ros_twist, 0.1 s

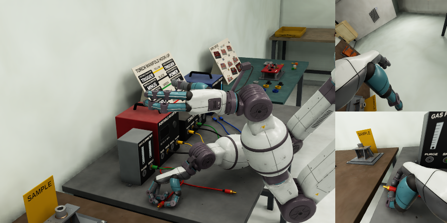R 780 140 0, 12 62 -77, 98 -22 -2, 10, tips 24 37 133, 26 80 135, 8 55 93. L 693 376 547, 95 -31 10, -31 -95 -2, 119, tips 21 14 152, 30 -130 154, 6 -130 154. Base. Camera 466 1378 881, 20 -91 -36, -98 -20 -4

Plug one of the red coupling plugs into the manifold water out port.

right_twist: {linear: {x: 0.000, y: 0.000, z: 0.004}, angular: {x: 0.00, y: 0.00, z: 0.00}}
right_gripper: {position: 0.006}
right_thumb: {thumb_x: 0.000, thumb_y: 0.000, thumb_z: 0.000}
right_index: {index_x: 0.001, index_y: -0.019, index_z: 0.002}
right_middle: {middle_x: 0.000, middle_y: 0.000, middle_z: 0.000}
left_twist: {linear: {x: 0.000, y: 0.000, z: 0.000}, angular: {x: 0.00, y: 0.00, z: 0.00}}
left_gripper: {position: 0.119}
left_thumb: {thumb_x: 0.000, thumb_y: 0.000, thumb_z: 0.000}
left_index: {index_x: 0.000, index_y: 0.000, index_z: 0.000}
left_middle: {middle_x: 0.000, middle_y: 0.000, middle_z: 0.000}
cmd_vel: {linear: {x: 0.000, y: 0.000}, angular: {z: 0.00}}
